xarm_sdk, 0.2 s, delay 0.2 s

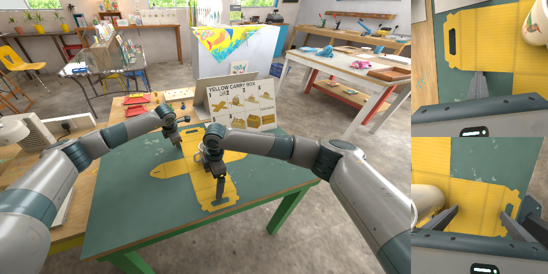R 547 54 14, 0 0 -100, -88 -47 0, 127. L 746 272 17, 34 0 -94, -76 -59 -27, 0. Base. Head 10 40. Camera 139 16 615, 75 13 -65, 17 -99 0
right.set_servo_cartesian([546.8, 54.3, 13.8, 180.0, -0.2, -61.7])
right.set_gripper_position(845)
left.set_servo_cartesian([745.7, 272.0, 17.3, -164.0, -11.5, -55.8])
left.set_gripper_position(0)
base.move(0.0, 0.0, 0.0)
head.move(9.9, 40.0)

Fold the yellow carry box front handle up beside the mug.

right.set_servo_cartesian([545.5, 54.5, 7.9, 179.6, 0.0, -60.6])
right.set_gripper_position(850)
left.set_servo_cartesian([745.7, 271.1, 21.5, -166.4, -33.5, -56.8])
